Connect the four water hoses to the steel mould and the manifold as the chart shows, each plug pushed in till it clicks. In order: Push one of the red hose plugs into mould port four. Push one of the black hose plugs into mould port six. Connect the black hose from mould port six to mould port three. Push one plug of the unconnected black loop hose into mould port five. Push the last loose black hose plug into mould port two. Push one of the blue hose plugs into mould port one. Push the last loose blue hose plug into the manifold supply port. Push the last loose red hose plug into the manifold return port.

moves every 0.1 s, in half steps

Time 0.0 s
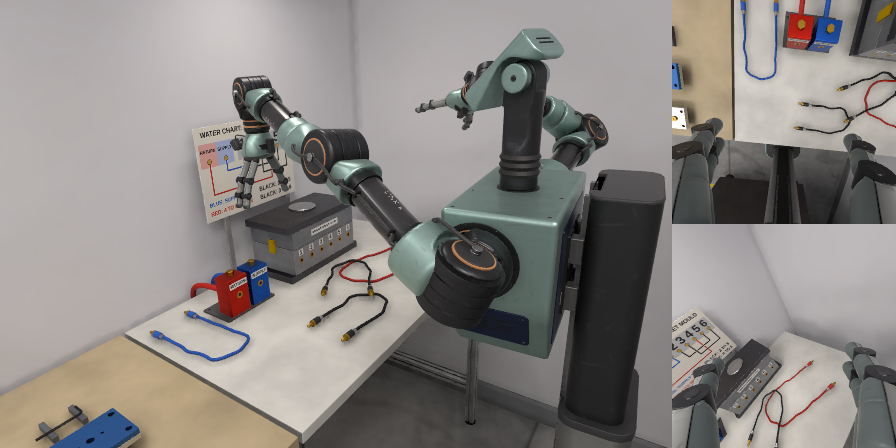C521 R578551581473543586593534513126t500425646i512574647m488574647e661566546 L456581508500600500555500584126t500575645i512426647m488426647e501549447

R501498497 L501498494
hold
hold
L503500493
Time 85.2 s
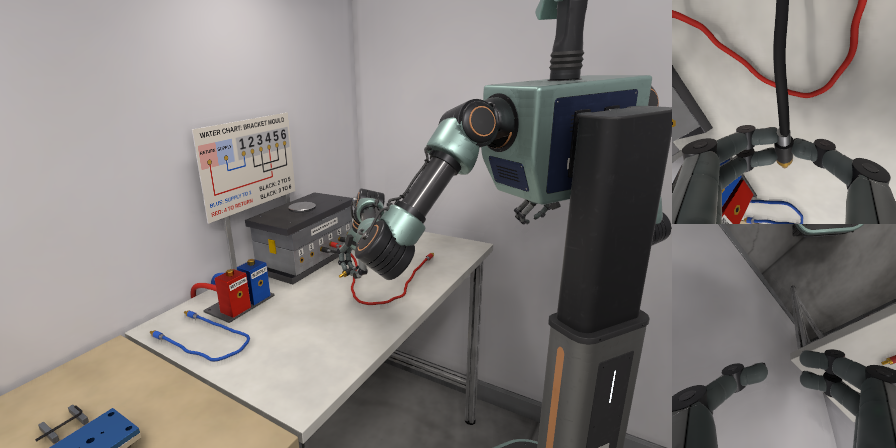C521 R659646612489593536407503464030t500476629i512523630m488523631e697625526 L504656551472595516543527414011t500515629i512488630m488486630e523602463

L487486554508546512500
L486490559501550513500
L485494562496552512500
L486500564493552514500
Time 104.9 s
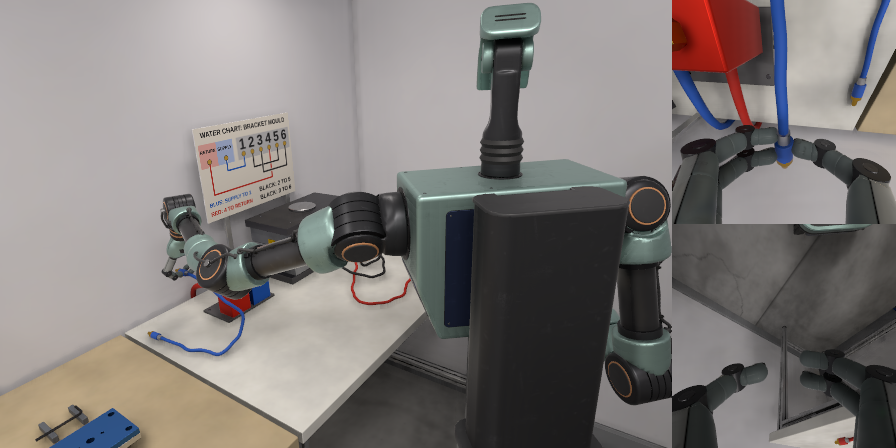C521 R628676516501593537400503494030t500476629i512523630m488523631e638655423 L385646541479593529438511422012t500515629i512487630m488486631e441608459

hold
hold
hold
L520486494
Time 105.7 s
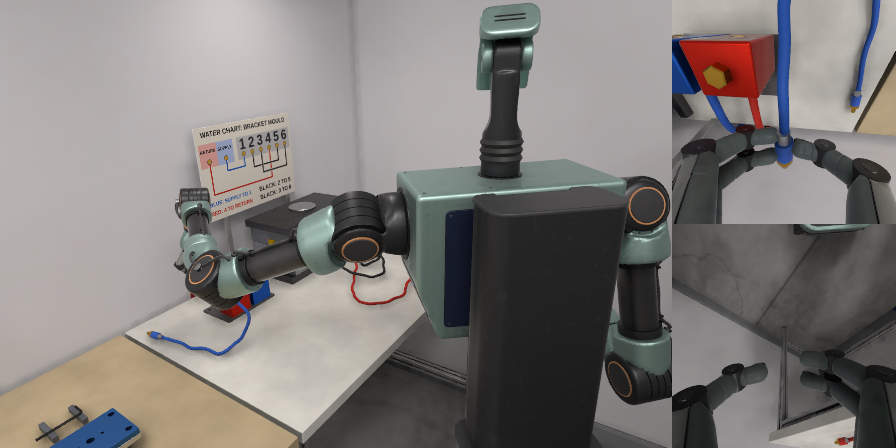C521 R628676516501593537400503494030t500476629i512523630m488523631e638655423 L395641539477593530437509423012t500515629i512487630m488486631e437608449

L605468482502502503500
L605482485503502501500
L606492484502504499500
L606504484501504497500
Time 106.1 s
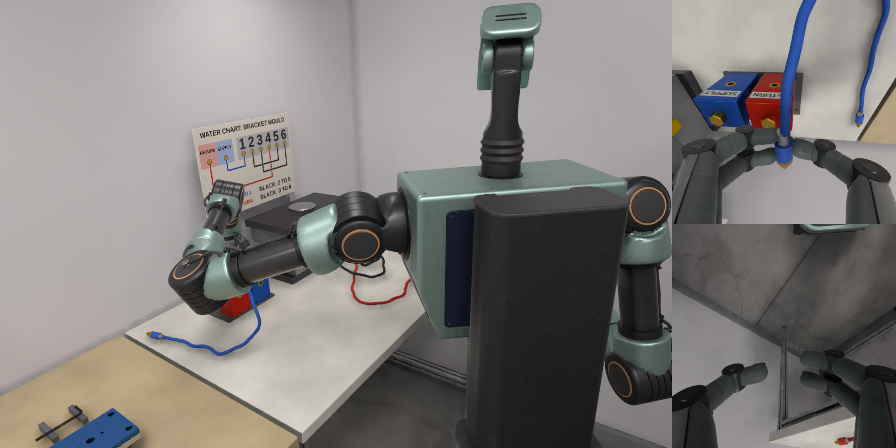C521 R628676516501593537400503494030t500476629i512523630m488523631e638655423 L417636536475591532435509424012t500515629i512487630m488486631e434604440

L605514482502502496500
L603524479502502496500
L600526474501504494500
L597530470500504493500t500486491i500512494
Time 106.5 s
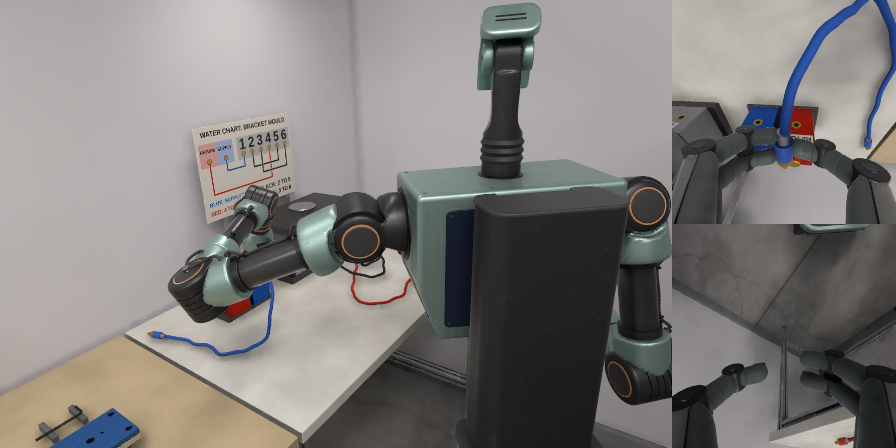C521 R628676516501593537400503494030t500476629i512523630m488523631e638655423 L441641531478591534434512426012t500515629i512487630m488486631e435607437

L597532466500504493500
L596534464501504494500
L591534465501502494500
L593536471502502492500
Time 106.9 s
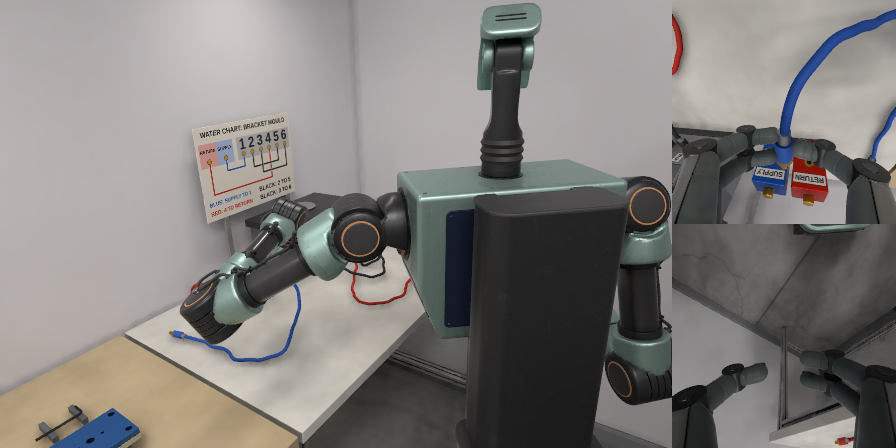C521 R628676516501593537400503494030t500476629i512523630m488523631e638655423 L459648525482592535432514428012t500515629i512488630m488486631e441619435

L592534481502504492500
L581528500501504494500
L573522517501502494500
L569516529501502494500
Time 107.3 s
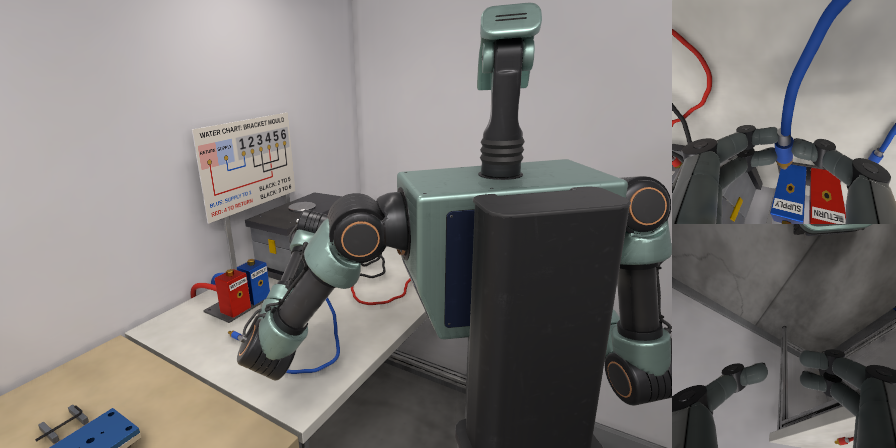C521 R628676516501593537400503494030t500476629i512523630m488523631e638655423 L479655524488592537432520430012t500515629i512488630m488486631e465644438

L565512546501502494500
L563510564
L559504581502500496500
L553502589502500496500
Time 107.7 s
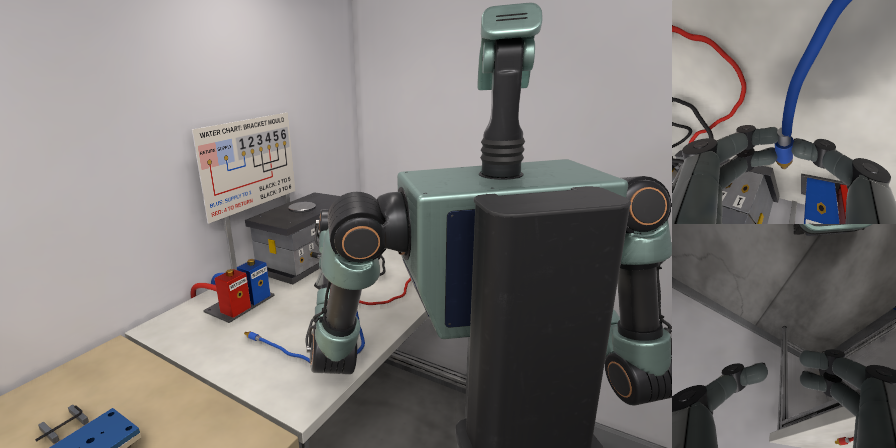C521 R628676516501593537400503494030t500476629i512523630m488523631e638655423 L493658537492592538432523430011t500515629i512488630m488486631e496653453

L540502595
L526504600
L506508601500498504500
L486512600497496507500
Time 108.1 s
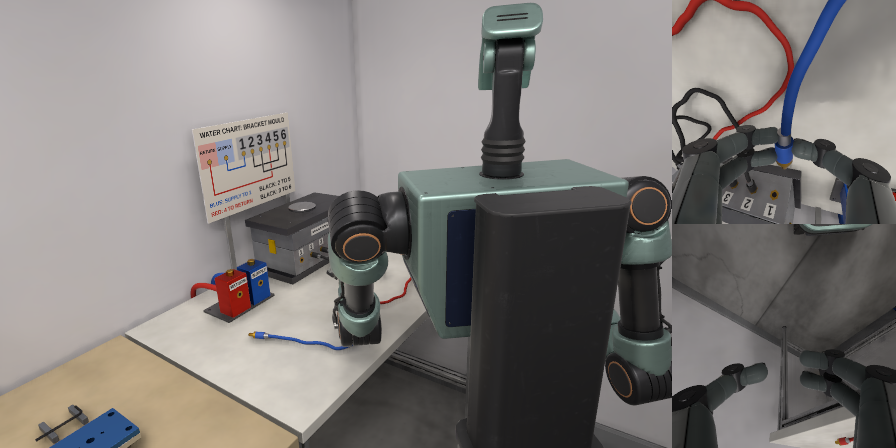C521 R628677516501593537400503494030t500476629i512523630m488523631e638655423 L499659559492592537432522430011t500515629i512488630m488486631e508647469

L460516590495494510500
L440518584494492513500
L429520574493492512500
L428518566495494508500
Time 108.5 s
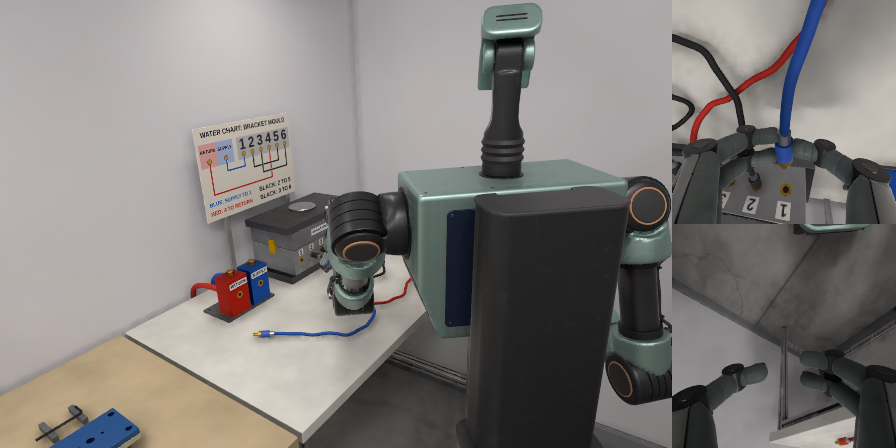C521 R628677516501593537400503494030t500476629i512523630m488523631e638655422 L489664577483593531434512426012t500515629i512488630m488486631e504636484

L437512550499496506500
L452508533
L470502517
hold
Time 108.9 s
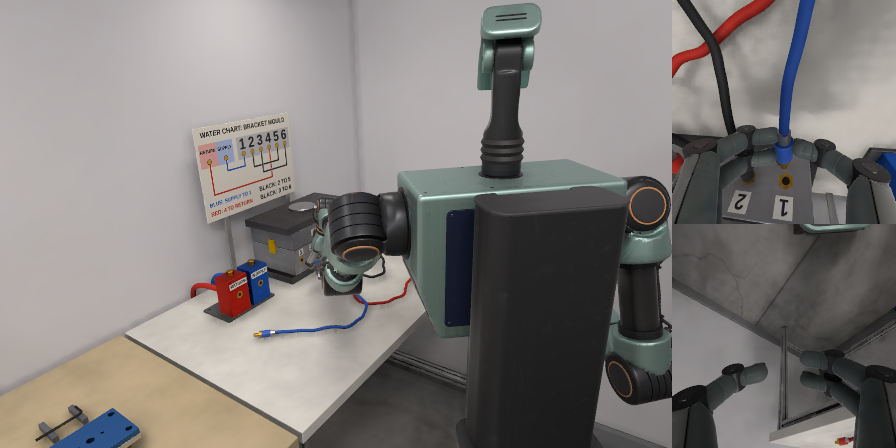C521 R628677516501593537400503494030t500476629i512523630m488523631e638655422 L479666585480593530434510425012t500515629i512488630m488486631e499629491

L496498498
hold
hold
L499498498
L497498499
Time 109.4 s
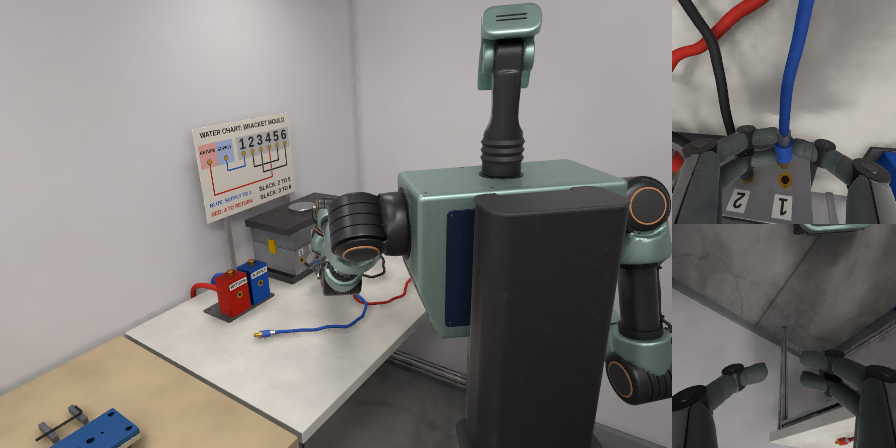C521 R628677516501593537400503494030t500476629i512523630m488523631e638655422 L479666586480593530435510425012t500515629i512488630m488486631e499629490

L485498507500498500500
L475498516499498498500
L473498520499498498500
L475498516
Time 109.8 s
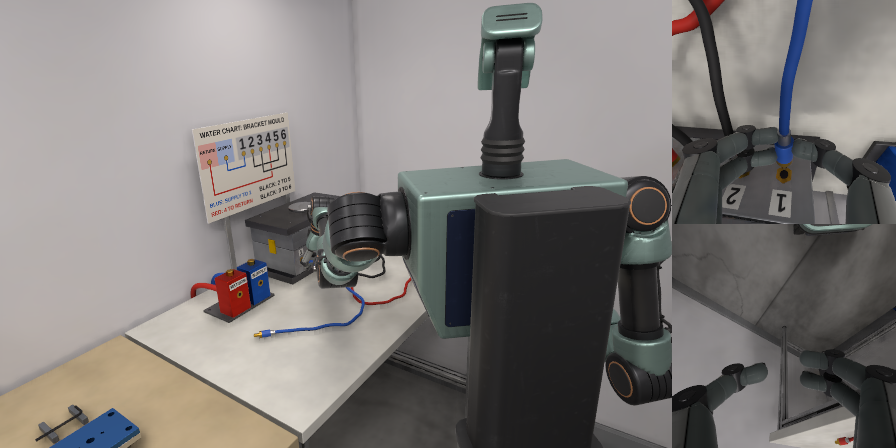C521 R628677516501593537400503494030t500476629i512523630m488523631e638655422 L475666588480593529435510424012t500515629i512488630m488486631e496624494

L482498512
L484496508
L487496509
L487496509
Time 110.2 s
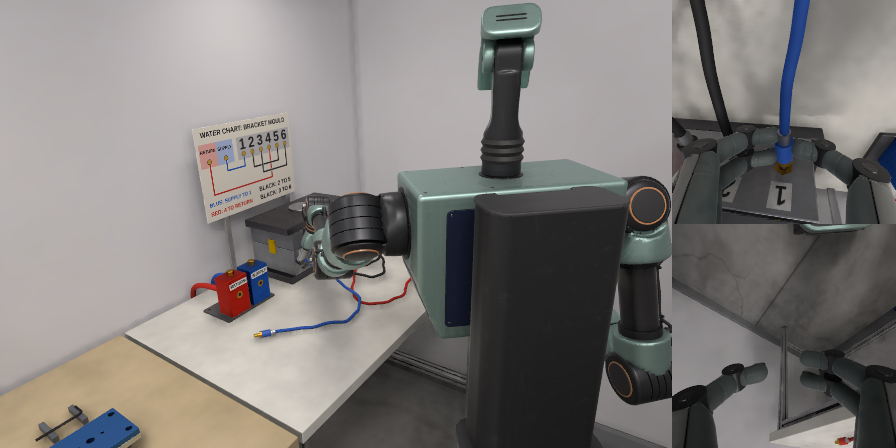C521 R628676516501593537400503494030t500476629i512523630m488523631e638655422 L471666592480594529436510424011t500515629i512488631m488486631e494620496

L483498511
L478498514
L476498515
L475496516
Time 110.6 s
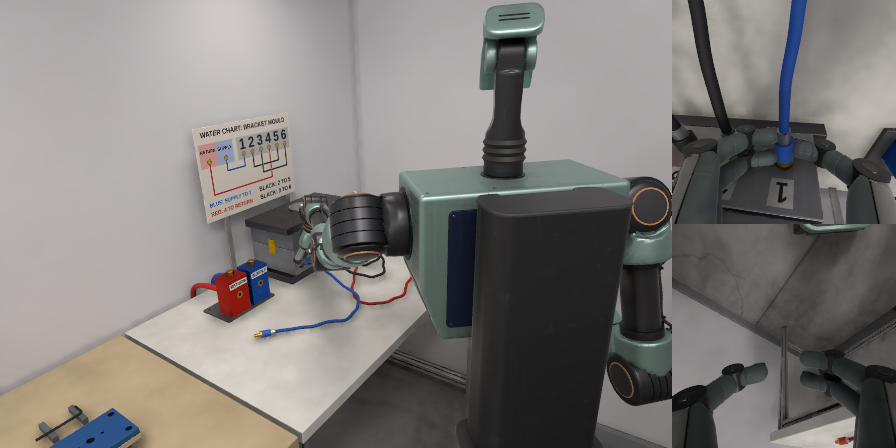C521 R628676515501593537400503494030t500476629i512523630m488523631e638655422 L469667593480594529436510424011t500516629i512488630m488487630e493616499

L477496512
hold
L489496505
L494496499
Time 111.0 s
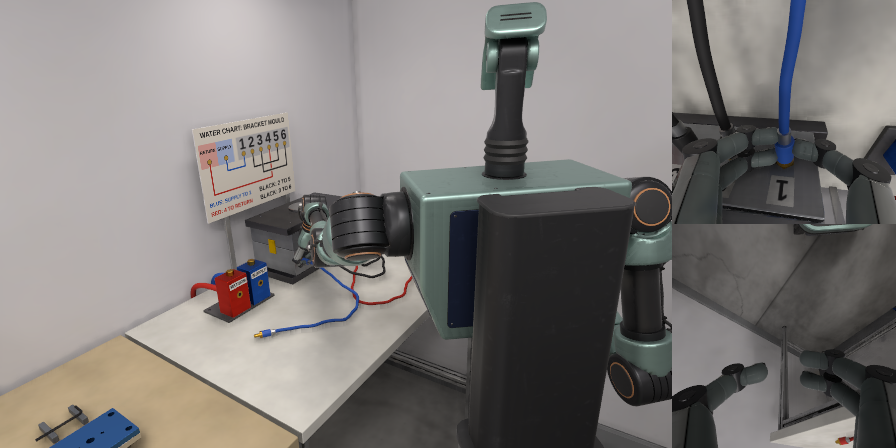C521 R629677516501593537400503494030t500476629i512523630m488523631e638655423 L468666594480594529436510424011t500516629i512488630m488487630e493615499

L501498494
L505498492
hold
L503498493
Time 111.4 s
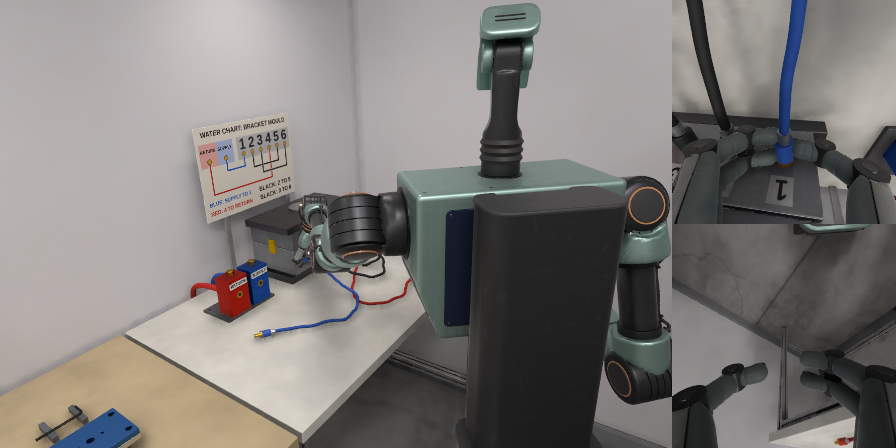C521 R628677516501593537400503494030t500476629i512523630m488523631e638655423 L468666594480593529436510424011t500516629i512488630m488487630e493617498

hold
L503498493
hold
Lt500489494i500509496m500511495
Lt500496498i500503499m500504499
Lt500501500i500499500m500499500
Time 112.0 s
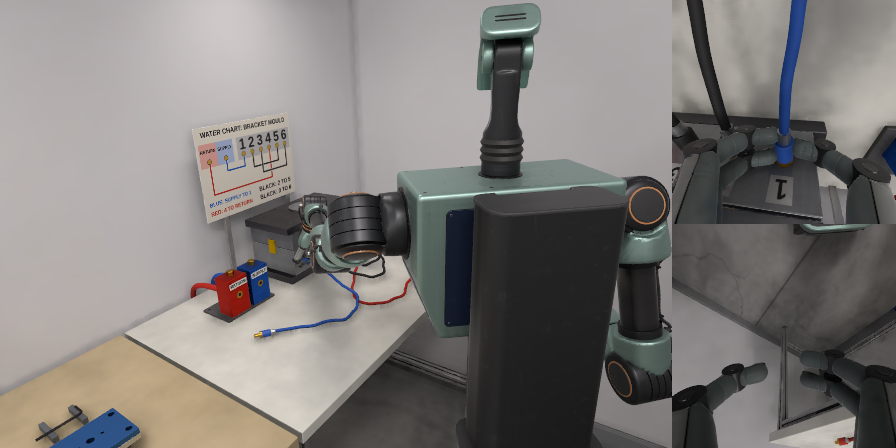C521 R628677516501593537400503494030t500476629i512523630m488523631e638655422 L468666593480593529436510424012t500516629i512487631m488486631e493617498

Lt500502500i500498500m500498500
Lt500504499i500497499m500496499
Lt500505500i500496499m500496499
Lt500507500i500491499m500492499
